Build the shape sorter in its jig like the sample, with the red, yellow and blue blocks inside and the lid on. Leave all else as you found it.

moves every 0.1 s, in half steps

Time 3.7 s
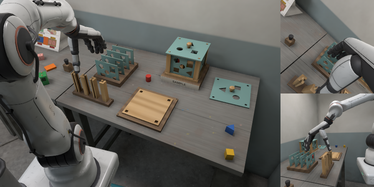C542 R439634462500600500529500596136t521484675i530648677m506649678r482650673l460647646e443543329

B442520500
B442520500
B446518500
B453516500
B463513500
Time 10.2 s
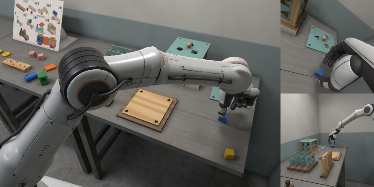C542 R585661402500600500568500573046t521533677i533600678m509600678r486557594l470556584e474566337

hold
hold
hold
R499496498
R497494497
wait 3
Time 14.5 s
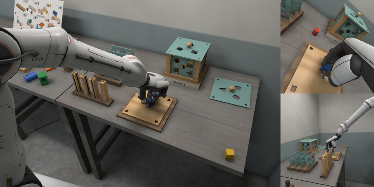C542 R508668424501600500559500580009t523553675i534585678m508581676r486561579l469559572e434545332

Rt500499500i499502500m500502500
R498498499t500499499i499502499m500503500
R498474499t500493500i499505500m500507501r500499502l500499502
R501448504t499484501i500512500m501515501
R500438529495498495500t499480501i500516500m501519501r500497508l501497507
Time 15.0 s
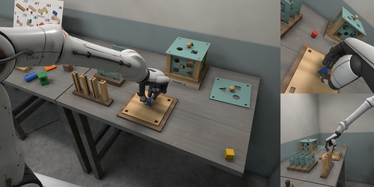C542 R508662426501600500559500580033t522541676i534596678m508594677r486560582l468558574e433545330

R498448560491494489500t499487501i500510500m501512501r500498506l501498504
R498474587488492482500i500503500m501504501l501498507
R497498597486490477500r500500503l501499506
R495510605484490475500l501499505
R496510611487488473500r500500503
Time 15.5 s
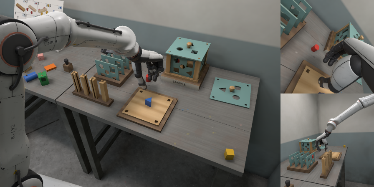C542 R508658447517598488553501585050t521531676i534602678m509602678r486558589l470555583e436549343

R496510611489488474500r500500503l500500501
R496510603490490476500r500500503
R496510586494492484500r500500503
R498508566498496491500
R500502535502498494500
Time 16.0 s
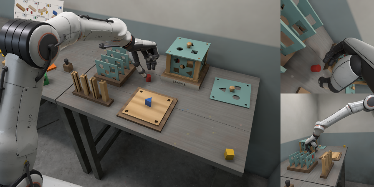C542 R509660474534592481547501588050t521531676i534602678m509602678r486558594l469555584e438560364

hold
hold
R501498498
R501502498t500501500i500499500m500498500
R501518498t500506500i500494500m500492500
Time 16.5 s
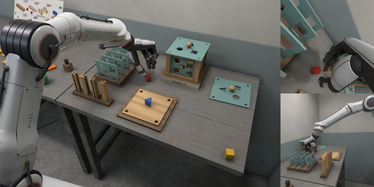C542 R509661474535592482547499588048t521532676i534601678m509601678r486558594l469555584e438561365

R502540499499498502500t500511500i500489500m500487500
R502552499t500510500i500489500m500487499
R501550498t500510500i500489500m500494499
R499530498t500502500i500495500m500496500
R501510498t500498500i499500500m500500501
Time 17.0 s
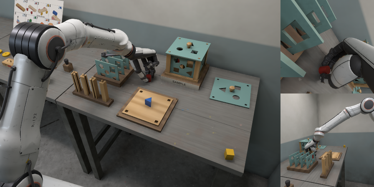C542 R509672474534592482546500589023t521543677i534587678m509587678r486558594l469555584e440564368

Rt501509497i499496498m499495498r500500498l501501499
Rt503525492i498489496m499489495r500500496l501501497
Rt503529490i498486495m499486493r500500496l501501496
R499496498t502522493i498488496m500489495r500500496l501501496
R496476491t502522493i498487496m500489495r500500496l501501497
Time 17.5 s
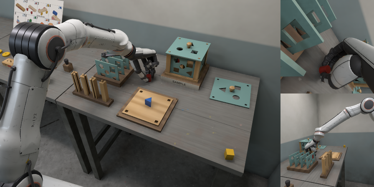C542 R509672474534592482546500589019t522546675i533587677m509585677r486558588l470557579e440564368

R494450477r500500496l501501497
R485446442t502526491i498486496m499487495r500501496l500501497
R477462404t502525492i498487496m499488495r499501496l500501497
R474474380t502528490i498485495m499486494r499501496l500501497
R471482375t503532488i497483494m499485493r500501496l500501497
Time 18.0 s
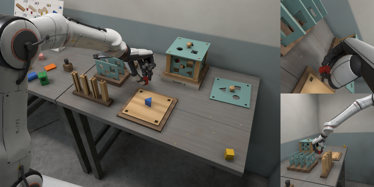C542 R504661453535592484545499589018t521546676i534586678m509585677r486559582l469559574e434552351

R470490377498502499500t503534487m499484493r500501497
R471498382r500502498
R478518409t504533488l500500499
R487542442
R495542474t503531489m499485493r499501499
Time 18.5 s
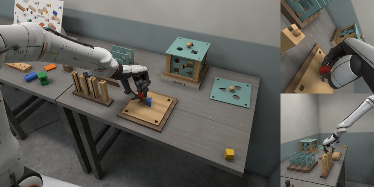C542 R498666429535592483546499589018t521546676i533586678m509585677r486560580l469559572e427544332

R498526491t502526491i498486495m500487494r499501499l500501499
R499510498t502518494i499489496m500491496
Rt501517495i499490497
Rt502521493i498489496m499490495l501500500
Rt503526491i497486495m499487494
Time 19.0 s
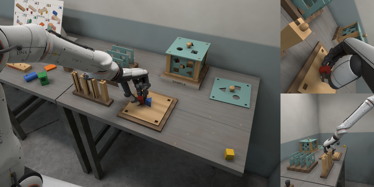C542 R497668429535592482546500589019t521546676i533586677m508585677r485561579l468560571e428545334

Rt502525492i498487496m500488495
R501502498t501511497i499495498m500495498
Rt500499500i501500500m500501500l499500500
Rt500499500i500501500m500501500l499500500
Rt500498500i500502500m500502500l501500500
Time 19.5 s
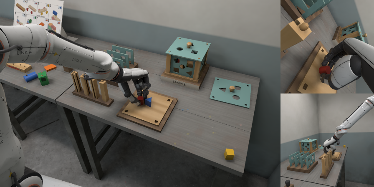C542 R498668429535592482546500589022t521543676i534587677m509587678r485561579l467560572e428545334

Rt500498500i500503500m500502500l501500500
Rt500496500i500506501m500505500r500500501l501500501
R500484500t501490500i500514501m500511500r500499502l501497504
R501460498t501489500i500519501m500513500r500497509l502497507
R509440492501500502500i500511500r500498506l502497509
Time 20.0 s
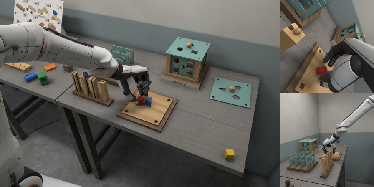C542 R498663429535592482546500589049t521532676i533604678m509600677r485559585l469557577e427544332

R518436480501498504500i500502500r500498509
R531458471501496504500r500499507l500500504
R538486467r500498504l500500503
R530500475501500502500t500500501i500499500r500500502l501500502
R512502489r500500501
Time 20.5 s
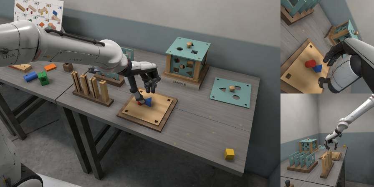C542 R505656423532593484545500589051t521530676i533603678m509602677r486557593l469556584e425543325

hold
Rl500499501
hold
hold
Rl501500500
R502500499
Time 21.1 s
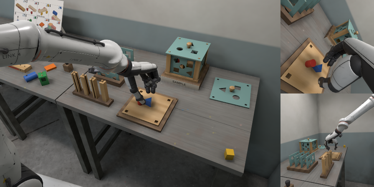C542 R505656422532593484545500589051t521530677i533603678m509602677r486557594l469555585e425543325

hold
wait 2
Rt500499500i500501501
Rt500492501i499511502m499490495
Rt500476502i495524502m498470475
Rt500466500i491536499m499465452
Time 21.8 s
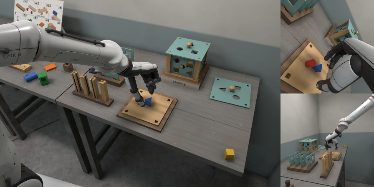C542 R505656422532593484545500589066t521513679i530623681m507578658r486557594l470555585e425543325

Rt500466497i492532496m501476443
Rt500478497i493519496m502491464
Rm501498481
Rm501499492
hold
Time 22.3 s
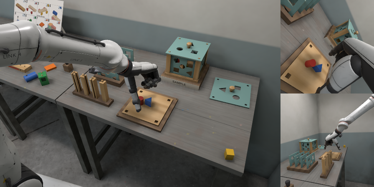C542 R505656422532593484545500589098t521485675i521647677m509562607r486557594l470555585e425543325

R507500491t500504501i500496501
R529500473501498502500t500509501i500490501
R547502457501496504500t500514501i500489501
R550502454503496505500t500513500i500490499
R546504457502496507500t500512500i500490499
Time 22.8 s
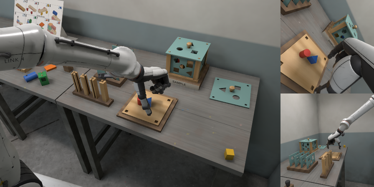C542 R514657415530594486543500590076t521500677i521632678m509561606r486557594l470555585e426543324

R544502461502496507500t500512500i500489500
R546502463503496505500t500513500i500488500
R544502463503496505500t500511500i500487500
R544502461503494505500t500510500i500488500
R544500461504494507500t500510500i500488500
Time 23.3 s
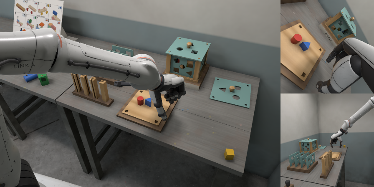C542 R527658403525596489539500592045t521520677i521611678m509561606r486557594l470555585e430543323

R547502459504494507500t500510500i500495500
R562502449504492509500t500509500i500495500
R576504436505492512500t500502500i500494500
R590506426504490514500t500499500i500499500
R593506422504490516500t500501500i500499500
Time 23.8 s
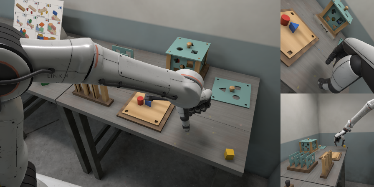C542 R547659387514599495531500595034t521527677i522604678m509561606r486557594l470555585e444546324

R595506421504490516500t501515498i501487498m500500497r500500498l500501498
R596508419504490514500t500503500i500499500m499500500r500500501l500501500
R596508419503492511500r500500501l500500501
R593508420501494511500
R577506433502496509500
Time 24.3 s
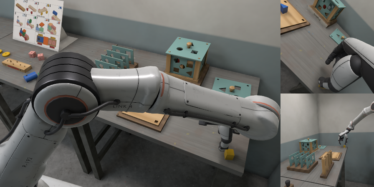C542 R572662365501600500523500597030t521531677i522602678m508561605r486557594l469556585e470559321

R558504448501498504500l501500500
R533500472
R511498491
hold
hold
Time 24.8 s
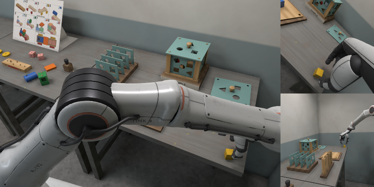C542 R578663360500600500523500597030t521531677i522602678m508561605r486557594l470556585e478565319

hold
hold
hold
R495496503
hold
hold
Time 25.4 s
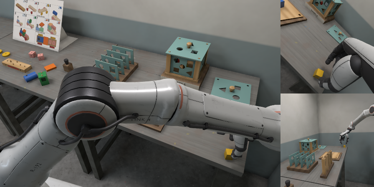C542 R578662360500600500523500597030t521531677i522602678m508561605r486557594l470556585e477565319

hold
R495518496500494500500t500504500i499496500
R491538493500488500500t500510500i499491500
R493548494499490502500t500512500i500488500
R497542497t500511500i501487500m500501500
R498524499t500503499i500494499r500500499l500500499
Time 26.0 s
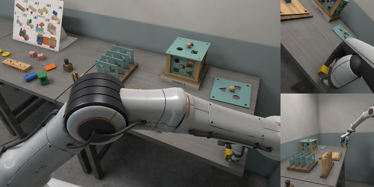C542 R577672359499600499516501599012t521543677i522590679m508561605r486557594l470556585e481569319

R496506499t501515496i502484495m500500497r500501497l500500497
Rt503529490i505472489m500500495r500500496l501500496
Rt504537486i506466486r500500496l501501496
Rm500500497r500500497l503497500
hold
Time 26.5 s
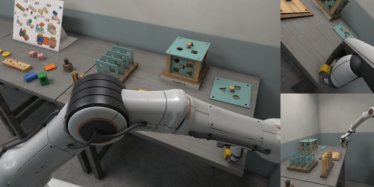C542 R577673359499600499517501599006t521546676i523586677m509562601r486557589l470556580e481569319

hold
Ri506466485l502498503
Rl502498503
Rl502498503
hold
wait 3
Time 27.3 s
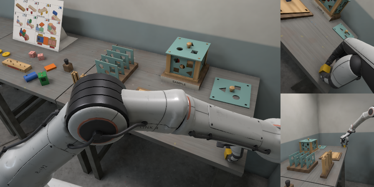C542 R577673359499600499517501599006t521547676i522586677m509562600r486557589l473550585e481569319

R490474507502500499500
R478450519
R451448547500504500500
R426468570500506500500
R414482584500506500500
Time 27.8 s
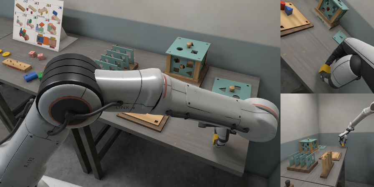C542 R565663371500600500520500598006t521547676i522586677m509562600r486557589l473550585e471560321

R412488583500506500500
R411490585500506500500
R412490583500506500500
R412488583500508500500
R409488584502508501500
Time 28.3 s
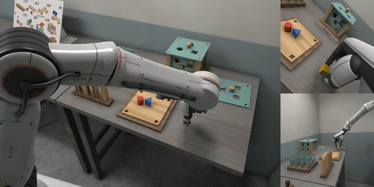C542 R541661394500600500527500596006t521547676i522586677m509562600r486557589l473550585e453550327

R412488583502506501500
R412492583502506501500
R414498582502506501500
R418508577502506501500
R438526557
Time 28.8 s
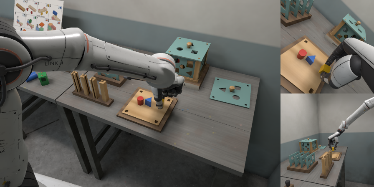C542 R521661415501600500532500595006t521547676i522586677m509562600r486557589l473550585e440546330

R464538533
R486534513
R498520501
R501506498
R501500498500500500500
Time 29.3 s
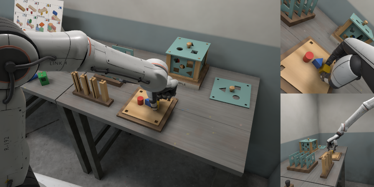C542 R516668420500600500532500595006t521547676i522586677m509562600r486557589l473550585e442547332

hold
hold
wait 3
R501500498
hold
R499498498
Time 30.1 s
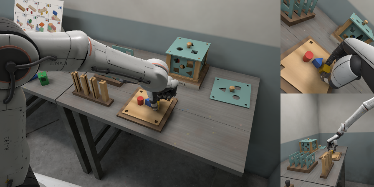C542 R516668419500600500532500595006t521547676i522586677m509562600r486557589l473550585e442547333

hold
hold
R500500500t502518494i503482494l500499501
Rt500499500i500499500r500500499l500501500
R499500498i500501500r500500499l500501500
